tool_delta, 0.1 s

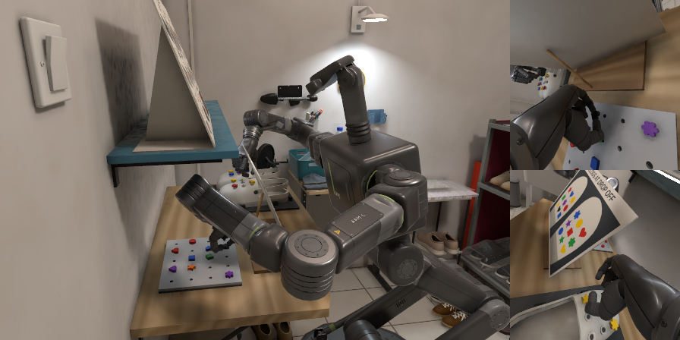R -22 389 1194, 6 99 -11, -46 -7 -89, 14, tips 17 26 107, 17 67 108, 7 43 74, -10 40 66, -22 39 60. L -85 477 855, -15 98 15, -64 2 -77, 6, tips 17 -30 106, 18 -60 108, 7 -43 68, -10 -41 60, -22 -40 55. Base. Camera 514, 0 29 96, 100 1 0

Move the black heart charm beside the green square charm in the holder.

R500500500500500500501t500500501i500499500m500500500r500500500l501500500 L501498502501500503497t500499500i501503498m500500500r500500500l501500500 B500500500
